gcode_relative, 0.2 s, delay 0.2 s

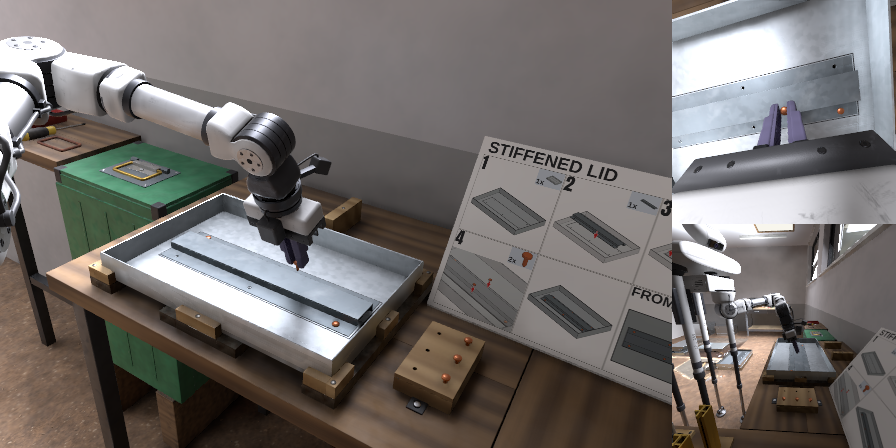R 673 -10 94, 34 7 -94, 22 -98 1, 10. Base. Camera 188 -538 540, 65 60 -47, 70 -72 5

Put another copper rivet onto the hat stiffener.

G91 G1 X-17.2 Y45.2 Z-3.2 A0.0 B0.0 C0.0 S0.3
